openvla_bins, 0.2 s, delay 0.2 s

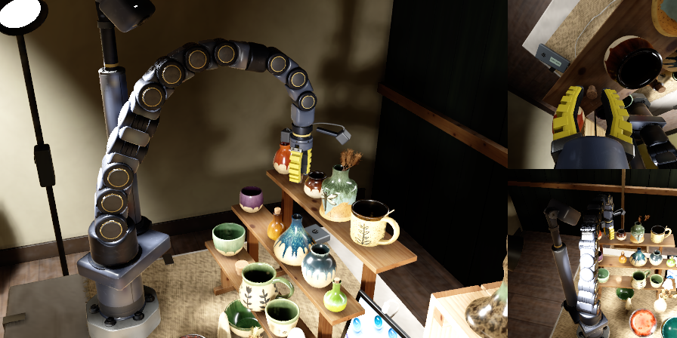R 104 6 1216, -1 90 44, -46 39 -80, 29. Camera 864, 0 -89 -45

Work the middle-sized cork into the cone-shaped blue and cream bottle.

128 128 128 128 128 128 28
